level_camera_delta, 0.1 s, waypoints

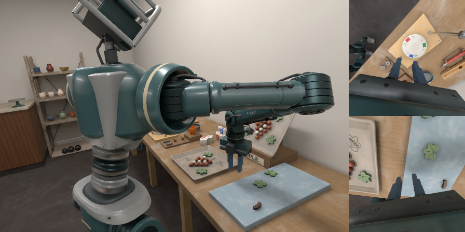R 207 438 731, -1 100 1, 72 1 -69, 28. L -160 306 1369, 1 100 0, 53 -1 85, 30. Base. Camera 528, -2 27 96, 100 8 0

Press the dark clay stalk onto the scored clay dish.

R515503436499509500500 L500500500500500500500 B500500500
